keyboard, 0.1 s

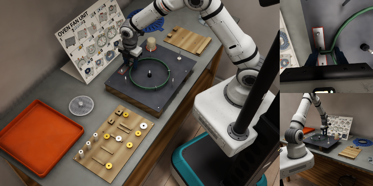R -45 1084 1032, 0 100 0, 84 0 -55, 48. Base. Camera 1170, 0 79 61, 100 0 0

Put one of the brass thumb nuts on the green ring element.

> r15 s7 q1 x10
